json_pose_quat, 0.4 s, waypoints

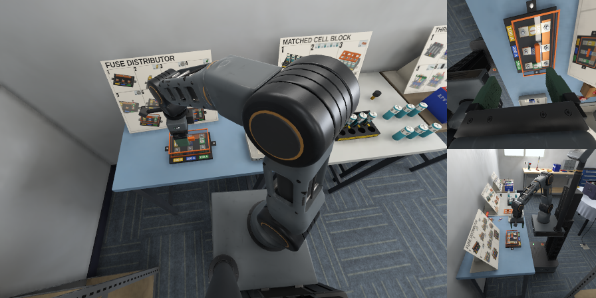R 359 279 172, 0 0 -100, 100 6 0, 82. Base. Head -4 60. Camera 6 162 649, 50 -3 -87, -7 -100 0
{"arm": {"position": [0.359, 0.279, 0.172], "rotation": [0.000, -0.685, -0.729, 0.000], "gripper": 0.082}, "base": [0.000, 0.000, 0.000], "head": [-0.068, 1.048]}

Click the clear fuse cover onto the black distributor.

{"arm": {"position": [0.345, 0.278, 0.184], "rotation": [0.001, -0.682, -0.731, 0.003], "gripper": 0.094}, "head": [-0.066, 1.047]}
